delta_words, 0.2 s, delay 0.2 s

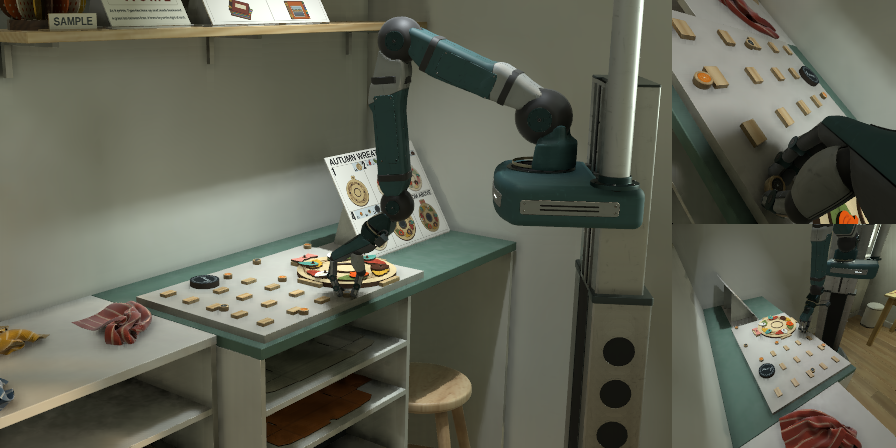R 27 642 1994, 1 100 0, -93 1 36, 15, tips 15 31 124, 24 60 126, 6 62 125. Base. Camera 676, 0 24 97, 100 0 0

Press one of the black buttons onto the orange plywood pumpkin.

R up 17 close 15t501505499i500498499m500497499 B500500500
